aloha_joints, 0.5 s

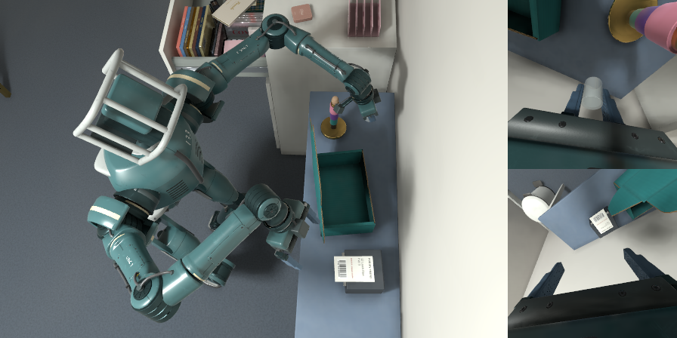R joints 124 26 -95 89 -83 89 -117, 523 -91 386, 44 0 -90, 0 100 0, 110. L joints 97 66 -102 85 79 -74 55, 532 459 135, 24 16 -96, -55 84 0, 32. Torso joints 356. Base. Camera 653 -362 1456, -27 34 -90, 91 40 -13
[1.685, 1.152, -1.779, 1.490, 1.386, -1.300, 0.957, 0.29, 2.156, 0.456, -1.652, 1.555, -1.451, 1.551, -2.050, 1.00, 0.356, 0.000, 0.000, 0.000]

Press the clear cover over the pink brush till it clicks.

[1.854, 1.299, -1.660, 1.735, 1.432, -1.592, 0.999, 0.00, 2.157, 0.456, -1.651, 1.555, -1.451, 1.551, -2.050, 1.00, 0.356, 0.000, 0.000, 0.000]
